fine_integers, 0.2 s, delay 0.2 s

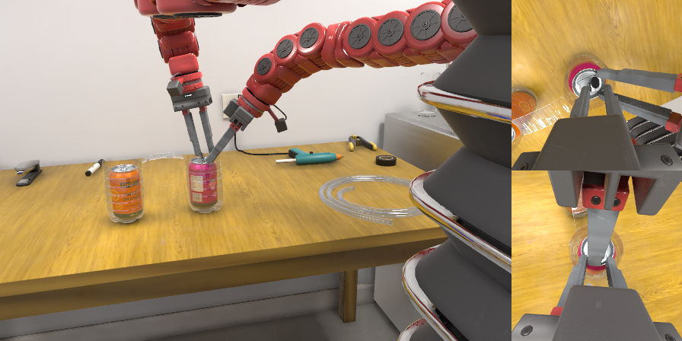R 662 223 133, 19 60 -78, 95 -30 1, 28. L 664 242 148, -5 -16 -99, -29 -94 17, 21. Camera -276 307 391, 94 -18 -30, -20 -98 -3
66203,22327,13279,-21242,-15670,-7633,2779,66415,24249,14817,29389,-4372,-393,2065

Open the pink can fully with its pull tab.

65687,21350,16262,-21261,-15634,-7509,3578,66861,25117,15754,29628,-4499,-367,2380
